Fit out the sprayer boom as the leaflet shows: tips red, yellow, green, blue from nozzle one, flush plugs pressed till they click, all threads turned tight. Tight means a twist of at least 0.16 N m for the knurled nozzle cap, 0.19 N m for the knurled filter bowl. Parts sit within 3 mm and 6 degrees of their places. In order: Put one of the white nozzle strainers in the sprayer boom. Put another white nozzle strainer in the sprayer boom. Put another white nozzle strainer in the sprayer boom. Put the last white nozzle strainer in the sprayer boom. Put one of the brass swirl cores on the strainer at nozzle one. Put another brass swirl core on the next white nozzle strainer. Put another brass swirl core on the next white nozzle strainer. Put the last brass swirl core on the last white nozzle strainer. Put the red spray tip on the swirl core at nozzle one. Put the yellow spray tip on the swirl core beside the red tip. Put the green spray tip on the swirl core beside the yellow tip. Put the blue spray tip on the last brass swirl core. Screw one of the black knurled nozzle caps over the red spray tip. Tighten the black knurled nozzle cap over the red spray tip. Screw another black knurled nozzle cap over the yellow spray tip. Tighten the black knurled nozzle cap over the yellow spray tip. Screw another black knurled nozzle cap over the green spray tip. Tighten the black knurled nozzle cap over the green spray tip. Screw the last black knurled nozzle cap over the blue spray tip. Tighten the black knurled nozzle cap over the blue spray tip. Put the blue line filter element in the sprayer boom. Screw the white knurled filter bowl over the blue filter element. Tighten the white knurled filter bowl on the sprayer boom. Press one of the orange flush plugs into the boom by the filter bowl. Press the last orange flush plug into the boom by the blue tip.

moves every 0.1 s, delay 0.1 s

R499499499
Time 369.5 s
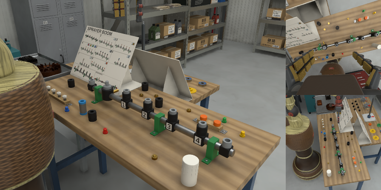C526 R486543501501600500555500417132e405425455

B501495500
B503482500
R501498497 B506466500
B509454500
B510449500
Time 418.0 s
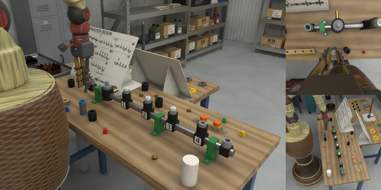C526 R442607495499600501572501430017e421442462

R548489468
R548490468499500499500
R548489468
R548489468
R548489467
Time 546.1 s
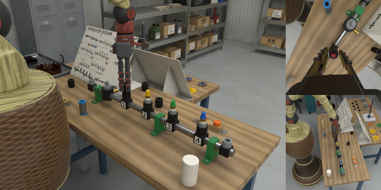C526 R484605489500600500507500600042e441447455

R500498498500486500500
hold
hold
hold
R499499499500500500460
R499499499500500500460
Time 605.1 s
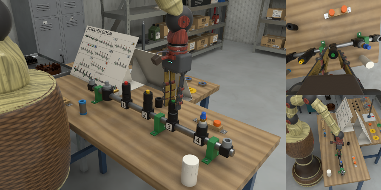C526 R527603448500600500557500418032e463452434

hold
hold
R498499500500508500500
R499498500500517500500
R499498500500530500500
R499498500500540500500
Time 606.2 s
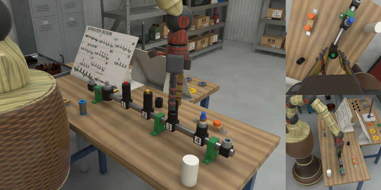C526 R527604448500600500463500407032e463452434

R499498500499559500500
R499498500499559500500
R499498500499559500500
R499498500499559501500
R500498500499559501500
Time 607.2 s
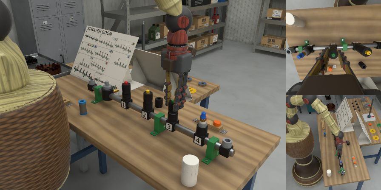C526 R527604448500600500429500570032e463453434

R499498499500511500500
R499498499500502500500
hold
R499499500
R499499500500496500500
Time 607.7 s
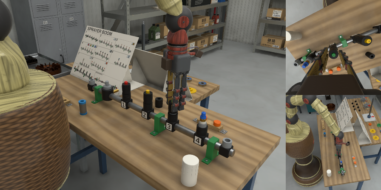C526 R527604448500600500457500590042e463452434

R499499500500479500500
R498498500500460500500
R498498500500448500500
R498498500500443500500
R499499500501441500500
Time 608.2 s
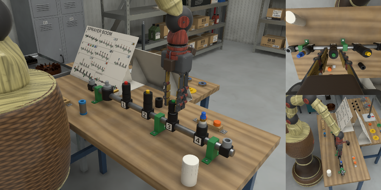C526 R527604448500600500427500568042e463453434

R499499500501441500500
R499498500500441500500
R499498500500441500500
R499498500500441500500
R499499500501442500500
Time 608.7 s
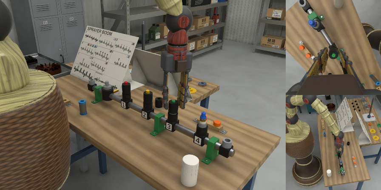C526 R527604448500600500404500471042e463453434

R499498500501441500500
R499498499500441500500
R499498499500441500500
R498499500500441500500
R499499500500441500500
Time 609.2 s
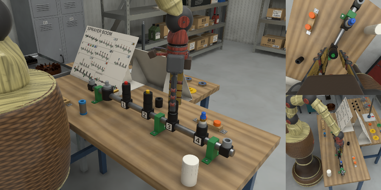C526 R527604448500600500486500401042e464453434

R499498500500441500500
R499498500501442500500
R499498500501442500500
R499498500500441500500
R499498500500441500500
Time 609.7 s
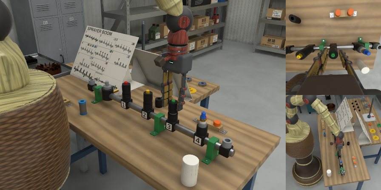C526 R527604448500600500572500430042e464453434

R499499500501441500500
R499499500501441500500
R499498500500441499500
R498498500500442499500
R498498500501444500500
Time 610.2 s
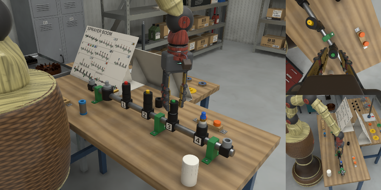C526 R527604448500600500593500537042e464453434

R498499500501449500500
R499498500500468500500
R499498500500487500500
R499498500
hold
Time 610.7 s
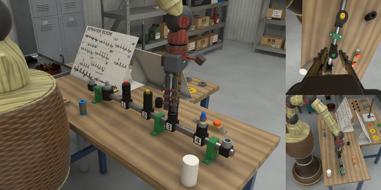C526 R527604448500600500548500588042e463453434

R499499500500500500460
R499498500500500500460
R499498500500500500460
hold
hold
R499499500500500499460
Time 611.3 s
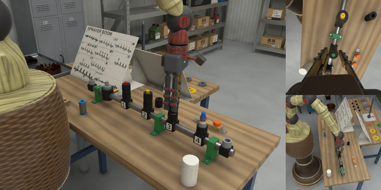C526 R527604448500600500548500588040e464453434

hold
hold
hold
hold
R499499500500504500500
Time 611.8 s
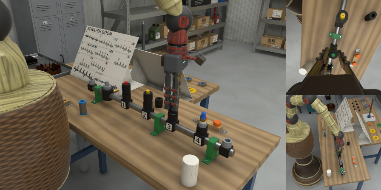C526 R527604448500600500548500588032e463453434

R499499500500521500500
R499499500500540500500
R499499500500553500500
R499499500500557500500
R499499500499559500500
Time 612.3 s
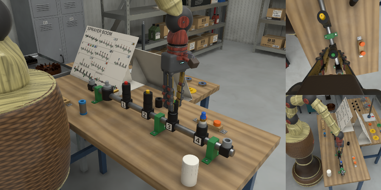C526 R527604448500600500588500547032e463453434

R499499500499559500500
R499499500500559500500
R499499500500559500500
R499499500500559500500
R499499500500559500500
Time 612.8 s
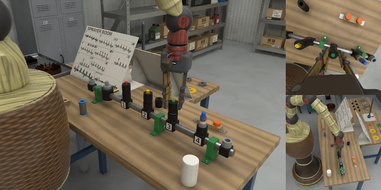C526 R527604448500600500585500448032e463453434

R499499500500559500500
R499499500500559500500
R499499500500559500500
R499499500500559500500
R499499500499559500500
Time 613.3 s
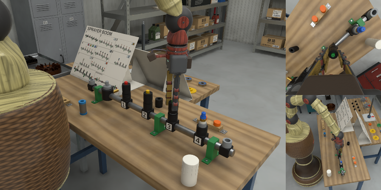C526 R527604448500600500498500400032e464453434

R499499500499559500500
R499499500499559500500
R499499500499559500500
R500499500499559500500
R500499500499559501500
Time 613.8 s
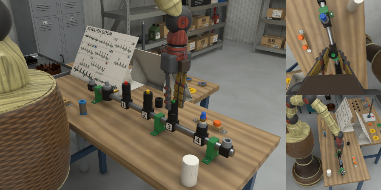C526 R527604448501600500413501452032e463453434

R500499500499559501500
R499499500499559500500
R499498500500559500500
R499498499500558500500
R499498499500556500500
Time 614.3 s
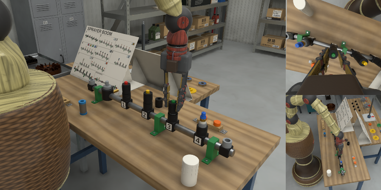C526 R527604448500600500414500551032e463453434

R499498499500551500510
R499498499500533500500
hold
hold
R499499500
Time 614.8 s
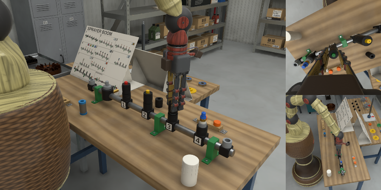C526 R527604448501600500457500590038e463453434

hold
R499499501500496500500
R499498500500479500500
R498498500500460500500
R498498500500448500500
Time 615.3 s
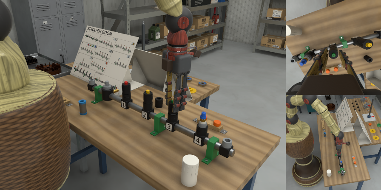C526 R527604448500600500440500580042e464453434

R498498500500443500500
R499498500500441500500
R499499500500441500500
R499499500500441500500
R499498499501441500500
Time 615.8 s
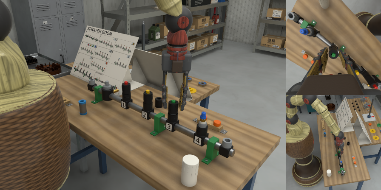C526 R527604448500600500400500492042e463453434

R499498499501441500500
R499498500500442500500
R499499500500441500500
R499499500500441500500
R499499500500441500500
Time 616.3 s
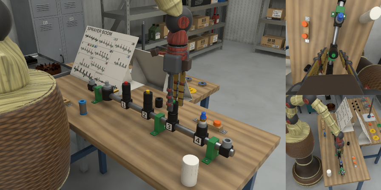C526 R527604448500600500457500410042e464453434

R498498500500441500500
R498498500500441500500
R499498500500442500500
R499498500501442500500
R499498500501441500500
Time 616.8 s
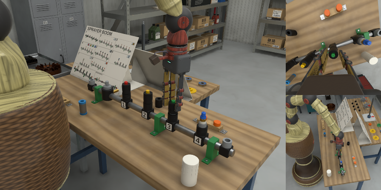C526 R527604448500600500547500412042e464453434

R499499499500441500500
R499499500500441500500
R499498500500441500500
R499498500501441500500
R499498500501441500500
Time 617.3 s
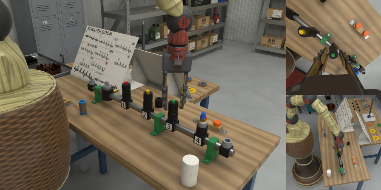C526 R527604448500600500600500507042e464453434

R499499500500442499500
R499498500500444499500
R498498500500449500500
R498498500500468500500
R499499500500487500500
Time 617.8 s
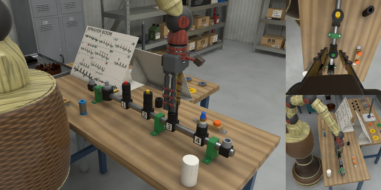C526 R527604448500600500552500585042e464453434

hold
hold
R498498500500501500460
R498498500500501500460
R499498500500500500460
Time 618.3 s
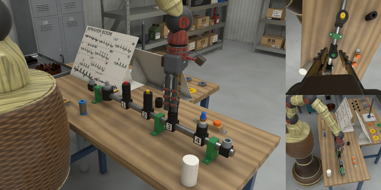C526 R527604448500600500548500588042e464453434

hold
R499499500500500500460
hold
hold
hold
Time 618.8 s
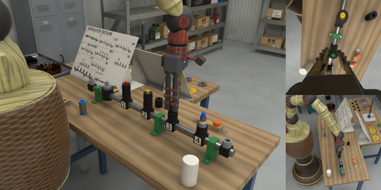C526 R527604448500600500548500588032e464453434

R499499500500503500500
R499499500500521500500
R499499500500540500500
R499499500500553499500
R499499500500557500500
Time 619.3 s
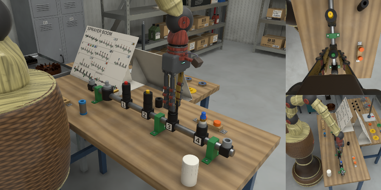C526 R527604448500600500577500564032e464453434

R499499500500559500500
R499499500499559500500
R499499500499559500500
R499499500500559500500
R499499500500559500500
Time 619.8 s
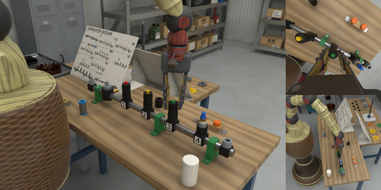C526 R527604448500600500594500467032e464453434

R499499500499559500500
R499499500499559500500
R499499500500559500500
R499499500499559499500
R499499500499559499500
